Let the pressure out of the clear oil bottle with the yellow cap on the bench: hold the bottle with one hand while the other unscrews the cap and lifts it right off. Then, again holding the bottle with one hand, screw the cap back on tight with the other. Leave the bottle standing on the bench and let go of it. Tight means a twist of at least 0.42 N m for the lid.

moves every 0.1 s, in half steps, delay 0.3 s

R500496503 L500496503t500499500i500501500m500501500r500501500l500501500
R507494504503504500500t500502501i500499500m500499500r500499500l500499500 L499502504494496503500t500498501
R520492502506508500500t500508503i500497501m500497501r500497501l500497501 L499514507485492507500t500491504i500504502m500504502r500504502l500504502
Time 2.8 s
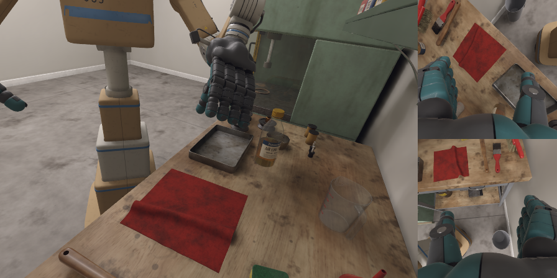C530 R388554342554578469446504416156t500404681i543593684m514593684r486593684l457593684e319534432 L510555383478590461467531589157t500597680i543407683m514407683r486407683l457407683e510530483

R535488503510512498500t500504500i500495500m500495500r500495500l500495500 L502526513475488512500t500495500i500505500m500505500r500505500l500505500
R548484505513516498500t500503499 L502534516468484516500t500495502i500502501m500502501r500502501l500502501
R554484504514520500500t500501498i500497499m500497499r500497499l500497499 L502538518462480519500t500489504i500504501m500504501r500504501l500504501
R555484503517522500500t500502498i500496499m500496499r500496499l500496499 L499536518461480521500t500500498i500502499m500502499r500502499l500502499
R552484503517522500500t500503499i500496500m500496500r500496500l500496500 L498534520462478522500
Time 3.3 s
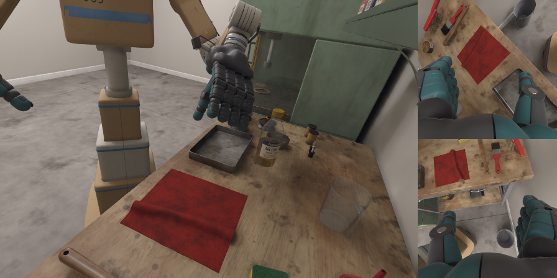C530 R393553342553579470440510421154t500409682i543589684m514589684r486589684l457589684e324535430 L510559384476582448459540582154t500591682i543411684m514411684r486411684l457411684e511535492

R551484504514520500500t500504499i500495500m500495500r500495500l500495500 L496530521462478522500t500503497i500502499m500502499r500502499l500502499
R551484504514520500500t500504500i500495500m500495500r500495500l500495500 L495528526464476521500t500496497i500503499m500503499r500503499l500503499
R551482504514522500500t500505500i500495500m500495500r500495500l500495500 L495526528464474521500t500498499i500505500m500505500r500505500l500505500
R550484506514522500500t500505500i500495500m500495500r500495500l500495500 L496522530465472519500t500493499
R551484507514522500500t500504500i500496500m500496500r500496500l500496500 L496520530468470519500t500496500i500505500m500505500r500505500l500505500
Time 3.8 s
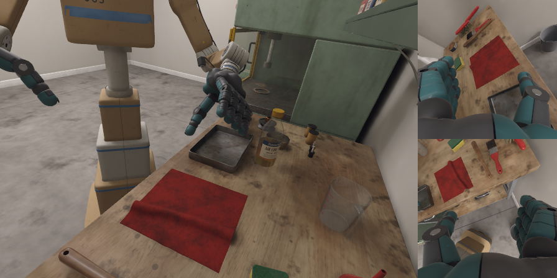C530 R408549342548584472426522437144t500413680i543583684m514583684r486583684l457583684e341534426 L510569389477554419435554554149t500589681i543414684m514414684r486414684l457414684e506546519

R550484509514522500500t500504500i500495500m500495500r500495500l500495500 L498516531471466519500t500496500i500505500m500505500r500505500l500505500
R550482509514520500500t500504500i500496500m500496500r500496500l500496500 L501512531474464516500t500496500i500505500m500505500r500505500l500505500
R548484510514520500500t500504500i500495500m500495500r500495500l500495500 L502508530476464516500i500504500m500504500r500504500l500504500
R550482512513522501500t500504500i500496500m500496500r500496500l500496500 L506504528478462518500t500496500i500504500m500504500r500504500l500504500
R548484513513522501500t500504500i500495500m500495500r500495500l500495500 L511502527481460515500i500504500m500504500r500504500l500504500
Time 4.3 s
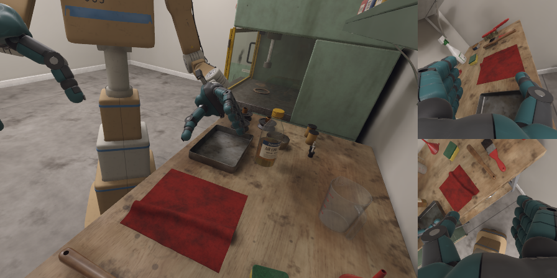C530 R423546344542587475414529458130t500419681i543575684m514575684r486575684l457575684e357529423 L511575397496524403415551516134t500582681i543422684m514422684r486422684l457422684e489555538

R550482514513522501500t500504500i500495500m500495500r500495500l500495500 L515500525482460513500t500497500i500504500m500504500r500504500l500504500
R541486512510520501500t500504500i500495500m500495500r500495500l500495500 L515496519483466512500t500497500i500504500m500504500r500504500l500504500
R530488509506514500500t500504500i500496500m500496500r500496500l500496500 L512496514489474509500t500497500i500504500m500504500r500504500l500504500
R523490511506510500500t500504500 L510498510493478507500t500497500
R520490508506510500500t500504500 L510498510495478509500t500497499i500502500m500502500r500502500l500502500
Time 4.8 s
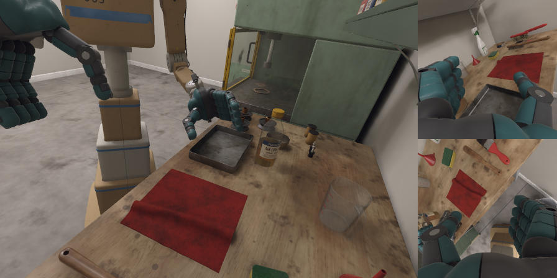C530 R437542347536591479407533481118t500424681i543569684m514569684r486569684l457569684e372523421 L515576404530507405411537474124t500577681i543427684m514427684r486427684l457427684e466559543

R526488511506512500500t500504500i500496500m500496500r500496500l500496500 L514496511493474510500t500497499
R539484515507518501500t500504500 L524494515493466513500t500496500i500502500m500502500r500502500l500502500
R547482517510522501500t500504500i500495500m500495500r500495500l500495500 L533494518492460517500t500490501i500505500m500505500r500505500l500505500
R550482520511522503500t500504500i500496500m500496500r500496500l500496500 L539496517492458520500t500499500i500501500m500501500r500501500l500501500
R547484520511522503500t500508500i500495500m500495500r500495500l500495500 L543496516492458520500i500499500m500499500r500499500l500499500
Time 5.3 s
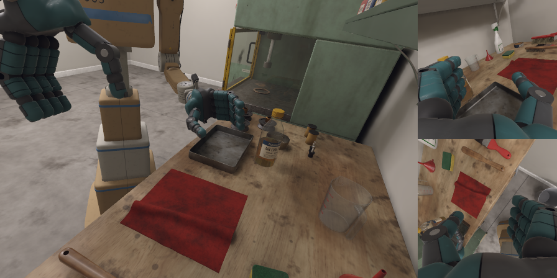C530 R445540349533592480406533495109t500429681i543565684m514565684r486565684l457565684e380518421 L520575407552504415417527451117t500573680i543431684m514431684r486431684l457431684e456560540

R546482522509522503500t500504500i500495500m500495500r500495500l500495500 L544496517493458521500
R542482520507522501500t500508500i500495500m500495500r500495500l500495500 L543496516495460523500
R534484519506518500500t500504500i500495500m500495500r500495500l500495500 L537496513496468521500
R524488515504514501500t500509500i500495500m500495500r500495500l500495500 L529496511498476517500
R517490511503510500500t500504500i500495500m500495500r500495500l500495500 L520496508499484513500
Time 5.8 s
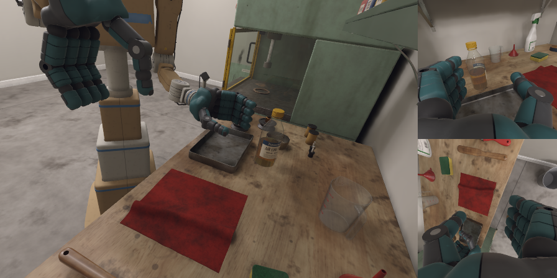C530 R459536353527595483406530519097t500435681i543558683m514558683r486558683l457558683e391509422 L532576412579512440439509421113t500570681i543432684m514432684r486432684l457432684e450560531

R510492510501506499500t500504500i500497500m500497500r500497500l500497500 L510496504499490507500
Rt500504500
Rt500506500i500498500m500498500r500498500l500498500 L497494503500498500500
Rt500501500i500499500m500499500r500499500l500499500
Rt500502500i500499500m500499500r500499500l500499500
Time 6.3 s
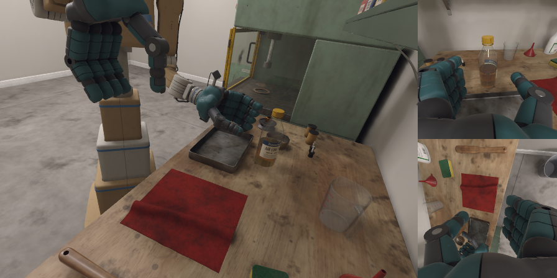C530 R466534356524596483409528530084t500441681i543552684m514552684r486552684l457552684e397504423 L539577414586522454453500412114t500571681i543432684m514432684r486432684l457432684e454560524

hold
hold
L496494502
L496492502
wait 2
Rt500501500i500498500m500498500r500498500l500498500 L507510498t500499500i500501500m500501500r500501500l500501500
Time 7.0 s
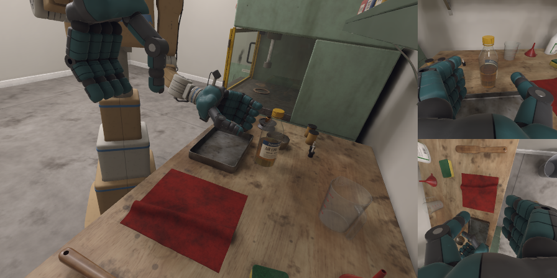C530 R466534356524595483409529530080t500445681i543551684m514551684r486551684l457551684e397504423 L539576415586522454453500412114t500571681i543432684m514432684r486432684l457432684e454560523

Rt500507500i500493500m500493500r500493500l500493500 L518524492t500497500
Rt500512500i500488500m500488500r500488500l500488500 L534528485t500487500i500505500m500505500r500505500l500505500
Rt500512500 L546526478t500496500
Rt500505500i500495500m500495500r500495500l500495500 L552520475t500496500i500505500m500505500r500505500l500505500
Rt500505500i500498500m500498500r500498500l500498500 L552516475t500497500i500505500m500505500r500505500l500505500
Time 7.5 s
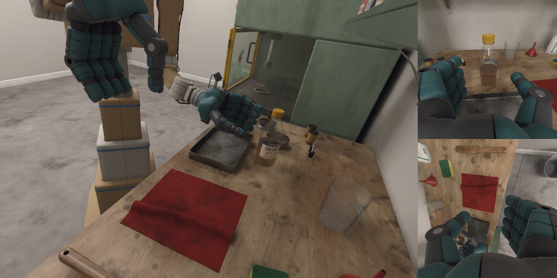C530 R465534356525595483409529530077t500446681i543549684m514549684r486549684l457549684e397504423 L541579414586522454453500412113t500570680i543432684m514432684r486432684l457432684e457560522

Rt500505499i500497500m500497500r500497500l500497500 L543510478i500505500m500505500r500505500l500505500
Rt500502500i500499500m500499500r500499500l500499500 L534506482t500496500i500505500m500505500r500505500l500505500
Rt500504499i500498500m500498500r500498500l500498500 L521502487t500495500i500505500m500505500r500505500l500505500
Rt500501500i500501500m500501500r500501500l500501500 L513498493t500497500i500501500m500501500r500501500l500501500
L504498498t500488500i500505500m500505500r500505500l500505500
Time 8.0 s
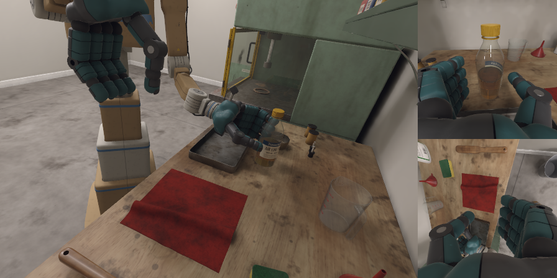C530 R466534356525595483409529530058t500456681i543540684m514540684r486540684l457540684e397504423 L555586407586521454453500412099t500563681i543439684m514439684r486439684l457439684e472559515

Lt500498500i500501500m500501500r500501500l500501500
Lt500490500i500505500m500505500r500505500l500505500
L496494502t500498500i500502500m500502500r500502500l500502500
Lt500495500i500505500m500505500r500505500l500505500
Lt500495500i500505500m500505500r500505500l500505500
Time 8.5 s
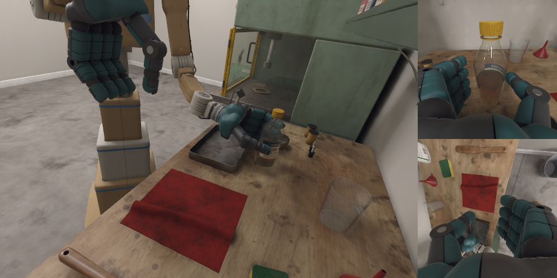C530 R465534356524595483409529530056t500458680i543539684m514539684r486539684l457539684e397504423 L559587405586522454453500412086t500556681i543444684m514444684r486444684l457444684e476558513

Li500505500m500505500r500505500l500505500
Lt500500499i500505500m500505500r500505500l500505500
Lt500501500i500505500m500505500r500505500l500505500
Li500505500m500505500r500505500l500505500
Lt500501500i500505500m500505500r500505500l500505500
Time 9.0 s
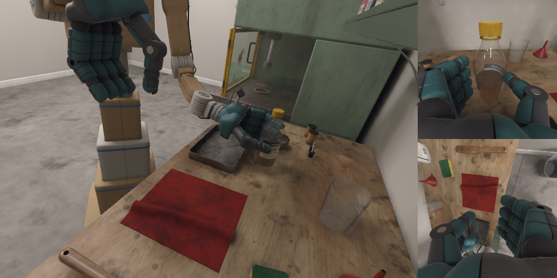C530 R466534356524595483409529530056t500458680i543540684m514540684r486540684l457540684e397504423 L559587405586522454453500412076t500551681i543450684m514450684r486450684l457450684e476558513

Li500505500m500505500r500505500l500505500
Li500505500m500505500r500505500l500505500
Li500505500m500505500r500505500l500505500
Li500505500m500505500r500505500l500505500
L497496500499500501500i500505500m500505500r500505500l500505500
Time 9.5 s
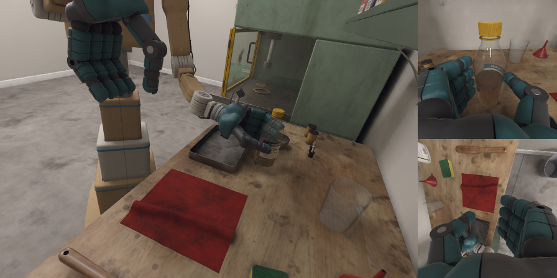C530 R466534356524595483409529530056t500458680i543540684m514540684r486540684l457540684e397504423 L559587405586522454453500412070t500552680i543457684m514457684r486457684l457457684e476558513

Li500506500m500506500r500506500l500506500
Li500506500m500506500r500506500l500500499
L497494503i500506500m500506500r500501500l500499500
Li500506500m500506500r500499500
hold
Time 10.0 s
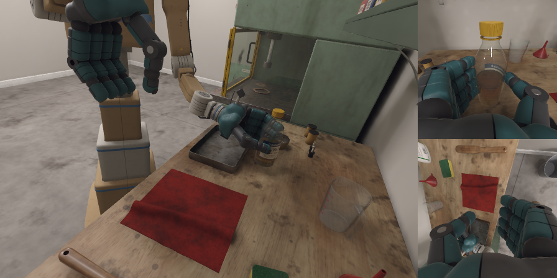C530 R466534356524595483409529530056t500458680i543540684m514540684r486540684l457540684e397504423 L559587405586522454453500412064t500553680i543463684m514463684r486463684l457463684e476558513

Lt500499500
Li500506500m500506500
Lt500499500
hold
Lt500499500m500501500
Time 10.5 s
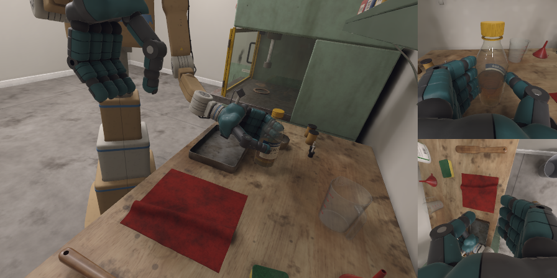C530 R466534356524595483409529530056t500458680i543540684m514540684r486540684l457540684e397504423 L559587405586522454453500412063t500554680i543466684m514466684r486466684l457466684e476558513

Lt500499500i500506500
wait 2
Lt500496500i500503499m500503499r500503499l500503499
Lt500484498i500508498m500508498r500508498l500508498
Lt500474496i500512497m500512497r500512497l500512497
Lt500470494i500512497m500512497r500512497l500512497
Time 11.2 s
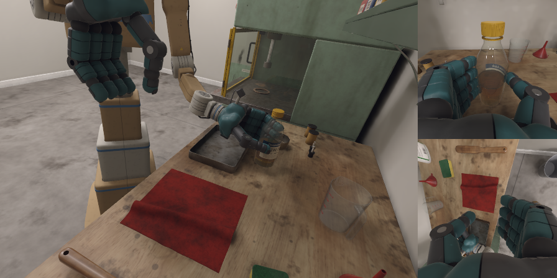C530 R466534356524595483409529530056t500458680i543540684m514540684r486540684l457540684e397504423 L559587405586522454453500412063t500555680i543466684m514466684r486466684l457466684e476558513

Lt500470494i500513497m500513497r500513497l500513497
Li500513497
Lm500513497r500513497
hold
hold
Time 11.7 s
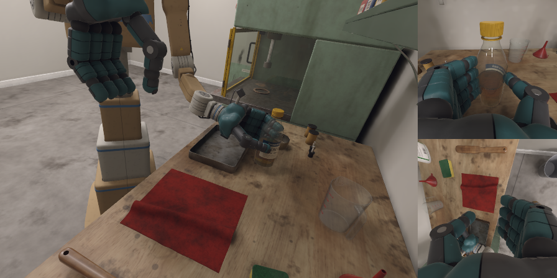C530 R466534356524595483409529530056t500458680i543540684m514540684r486540684l457540684e397504423 L559587405586522454453500412057t500551680i543468683m514468683r486468683l457468683e476558513

hold
hold
R494494506
R492494506
hold
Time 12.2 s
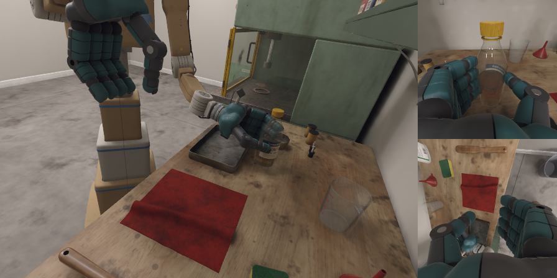C530 R466534356524595483409529530056t500458680i543540684m514540684r486540684l457540684e397504423 L559587405586522454453500412057t500551680i543469683m514469683r486469683l457469683e476558513

hold
R497496503
hold
L493490499500502497500
L489480495501506493500
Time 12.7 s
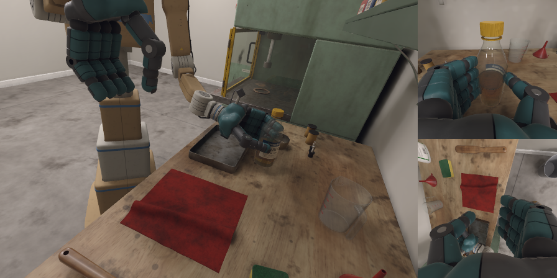C530 R465534356525595483409529530056t500458680i543540684m514540684r486540684l457540684e396504423 L559587405586522454453500412057t500551680i543469683m514469683r486469683l457469683e476558513

L480468489500512489500
L471460487498516484500
R494498503 L460454478498520482500
L448454467498526482500
R496500502 L437460459500530483500
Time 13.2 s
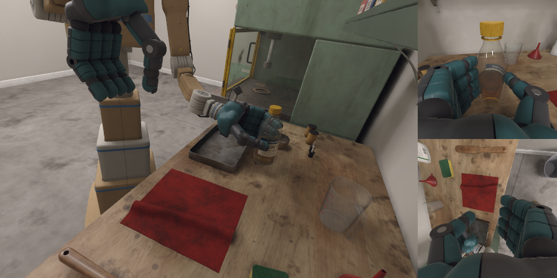C530 R465534356524595483409529530056t500458680i543540684m514540684r486540684l457540684e397504423 L556583403584517449448503415057t500551680i543469684m514469684r486469684l457469684e475558514

R497500503 L428470454500532486500
R497498503 L425480451500532489500
R497498503 L421488450501534490500
R497498503 L421494450503534491500
R497498503 L421498450503534494500
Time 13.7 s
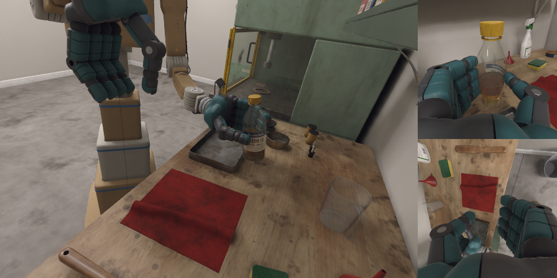C530 R465534356524596483409529530056t500458680i543540684m514540684r486540684l457540684e396504423 L540573391570505429429512431057t500551680i543469684m514469684r486469684l457469684e469559517

L418502450504536496500
R496498504 L417504451504536496500
R496500504 L418500452504534496500
L420500454506534497500
R496498502 L418498455504536496500
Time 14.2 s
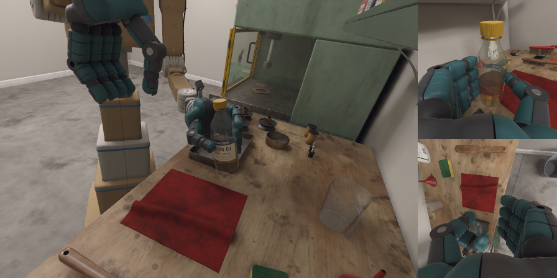C530 R465535356524595483409529530056t500458680i543540684m514540684r486540684l457540684e397504423 L518574376544504410412519457057t500551680i543469684m514469684r486469684l457469684e465559515

R496498502 L418494455504536496500
L418494455503536494500
R496500504 L418490455503536494500
L425488459504532496500
L437488465504528496500
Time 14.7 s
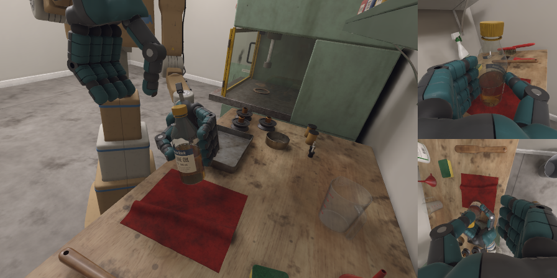C530 R465535356524595483409529530056t500458680i543540684m514540684r486540684l457540684e397505424 L496575363514507401404524488057t500551680i543469684m514469684r486469684l457469684e464558509

L448488473503522497500
R497498503 L463488481503514500500
L477492489503508500500
hold
L496492502500502500500
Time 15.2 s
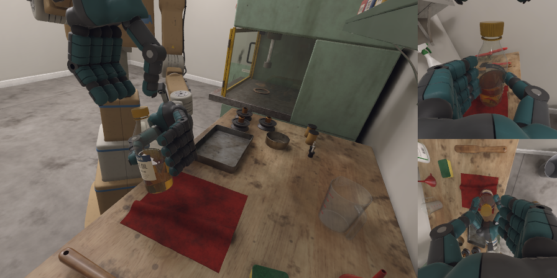C530 R465536356525595483409529530056t500458680i543540684m514540684r486540684l457540684e397505424 L479574353489509401405528513057t500551680i543469684m514469684r486469684l457469684e466555499

hold
Lt500472495i500514496
R494496503 L497494503
hold
L496494504
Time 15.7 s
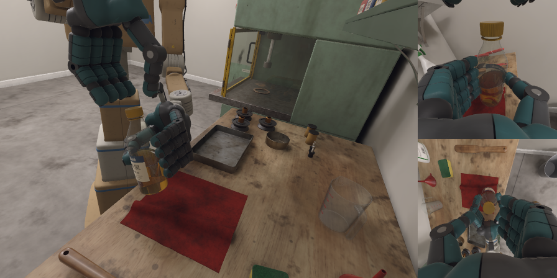C530 R466536356524595483409529530056t500458680i543540684m514540684r486540684l457540684e397505424 L477574352486510401405528516057t500551680i543469684m514469684r486469684l457469684e467555497

hold
hold
L497492503
hold
R497500503t500503500i500497500m500497500r500497500l500497500
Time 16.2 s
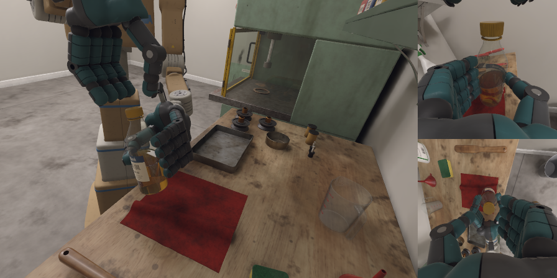C530 R465536356525595483409529530056t500458680i543540684m514540684r486540684l457540684e397505424 L477574352486510401405528516057t500551680i543469683m514469684r486469684l457469684e467555497

R496512499i500498500m500498500r500498500l500498500
R494526494503500500500t500511498i500495499m500495499r500495499l500495499
R496534493t500501500i500499500m500499500r500499500l500499500
R500536494t500509498i500495499m500495499r500495499l500495499
R503528500t500499500i500499500m500499500r500499500l500499500
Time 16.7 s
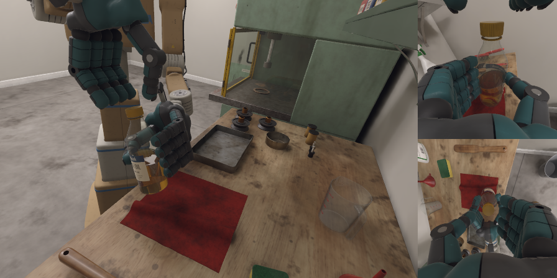C530 R465538355524596484409528530052t500459680i543538684m514538684r486538684l457538684e397505424 L477574352486510401405527516057t500551680i543469683m514469684r486469684l457469684e467555497

R501518501
R497506503t500497501
hold
hold
Rt500502500i500498500m500498500r500498500l500498500
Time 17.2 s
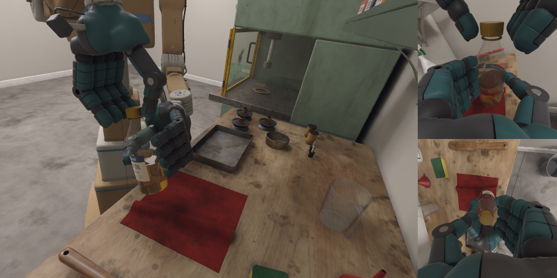C530 R466547353524596485409528530045t500464679i543535683m514535683r486535683l457535683e396506424 L477574352486510401405527516057t500551680i543469683m514469684r486469684l457469683e467555497

Rt500504500i500496500m500496500r500496500l500496500
hold
Rt500504500i500496500m500496500r500496500l500496500
Rt500504500i500496500m500496500r500496500l500496500
Rt500504500i500496500m500496500r500496500l500496500
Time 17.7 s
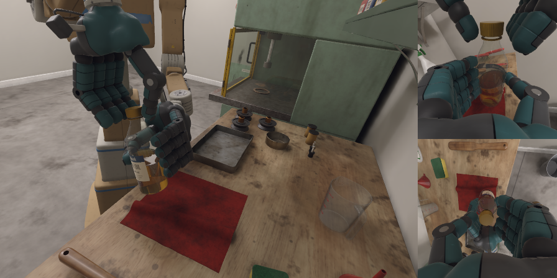C530 R466547353524596484409528530041t500465680i543532683m514532683r486532683l457532683e396506424 L477574352486510401405527516057t500551680i543469683m514469684r486469684l457469684e467555497

Rt500504500i500496500m500496500r500496500l500496500
Rt500504500i500496500m500496500r500496500l500496500
Rt500499500i500496500m500496500r500496500l500496500
Ri500496500m500496500r500496500l500496500
Ri500496500m500496500r500496500l500496500
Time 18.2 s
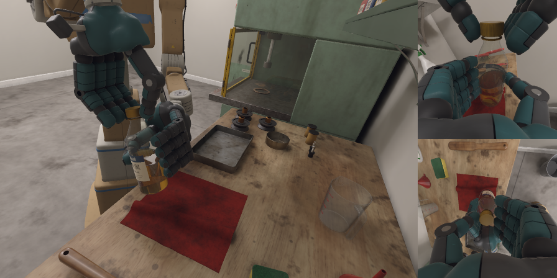C530 R466547353524596484409528530032t500469680i543527683m514527683r486527683l457527683e396506424 L477574352486510401405528516057t500551680i543469683m514469683r486469683l457469683e467555497

Ri500496500m500496500r500496500l500496500
Ri500496500m500496500r500496500l500496500
Ri500496500m500496500r500496500l500496500
Ri500496500m500496500r500502500l500496500
Ri500496500m500496500l500496500
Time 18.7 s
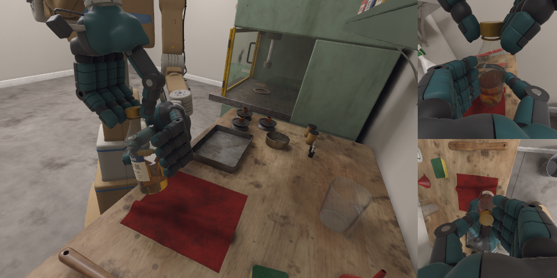C530 R466547353524596484409528530027t500467680i543521683m514521683r486521683l457521683e396506424 L477574352486510401405528516057t500551680i543469683m514469684r486469684l457469684e467555497

Ri500496500m500501500l500496500
Rr500503500
Ri500495500l500495500
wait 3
Rt500504499i500498499m500498499r500498499l500498499
Rt500515496i500494498m500494498r500494498l500494498
Rt500524491i500489496m500489496r500489496l500489496
Rt500526490i500489496m500488496r500488496l500489496
Ri500488496r500488496l500488496
R496496504499500499500m500488496
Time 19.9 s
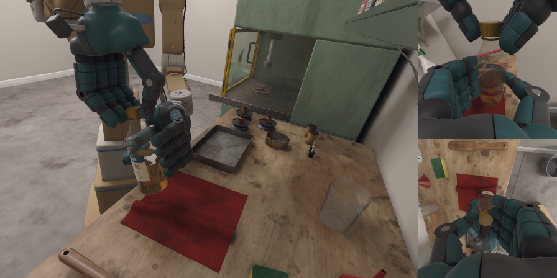C530 R466547353524596484409528530024t500468680i543518683m514518683r486518683l457518683e396506424 L477574352486510401405527516057t500551680i543469683m514469684r486469684l457469684e467555497

hold
hold
R497496503497490500500
R497496503494478503500
R496496502492470503500t500522492i500490496m500489496r500489496l500490496
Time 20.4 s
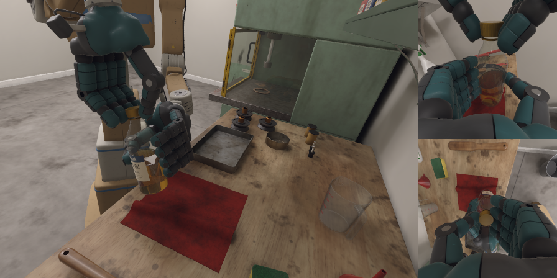C530 R466547353524596484409528530021t500470679i543518683m514518683r486518683l457518683e396506424 L477574352486510401405528516057t500551680i543469683m514469684r486469684l457469684e467555497

R494496503490464504500t500523492i500489496
R494496503490462504500t500524491m500488496r500488496l500489496
R494496503490464504500
R497496503490466504500
R497496503490468504500
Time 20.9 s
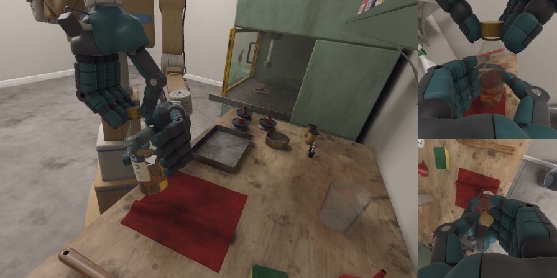C530 R466547353524596485404526509021t500470679i543518683m514518683r486518683l457517683e396506424 L477574352487510401405528515057t500552680i543469683m514469683r486469683l457469683e466555497

R497496503490468504500
R496496504492468503500
R496494504492466503500
R496496502490462504500
R497496503489456506500
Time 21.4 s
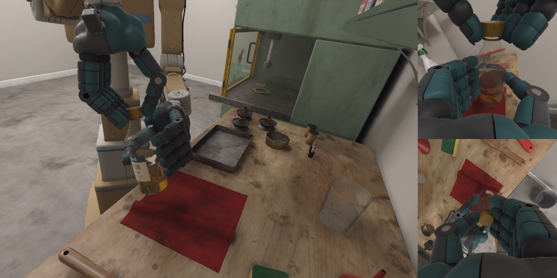C530 R466547353524596484404520480021t500470679i543517683m514517683r486518683l457517683e396505424 L477574352488510401405527514057t500552680i543470683m514470683r486470683l457470683e466555498

R497494503486446506500
R497494503483434509500
R497494503480422512500
R499494504476408513500
R499494504475400515500
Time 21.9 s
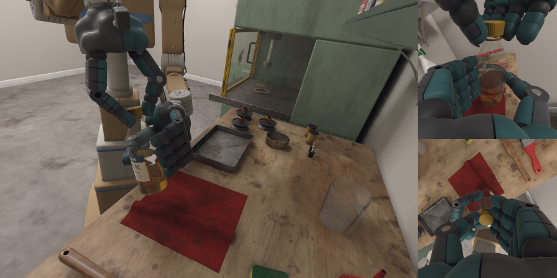C530 R466547353524596484419511443021t500470679i543517683m514517683r486518683l457517683e396505424 L477574352487510401405527516057t500552680i543469683m514469683r486469683l457469683e467555497

R499494504475398515500
R497494506476396516500
R497494506475396518500
R497494506474396516500
R496496507474396516500
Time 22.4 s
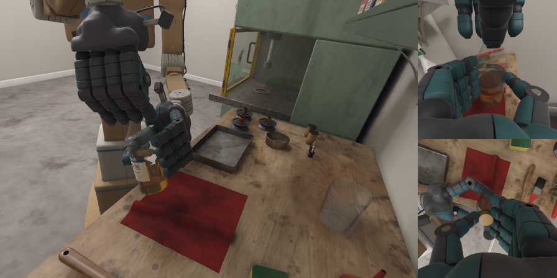C530 R467546353524596484492486401021t500470679i543517683m514517683r486517683l457517683e397504423 L477574352486510401405527516057t500552680i543469683m514469683r486469683l457469683e467555497

R496496507475396518500
R496494507475396518500
R494494506475396518500
R494496506475396518500
R494496506474396519500
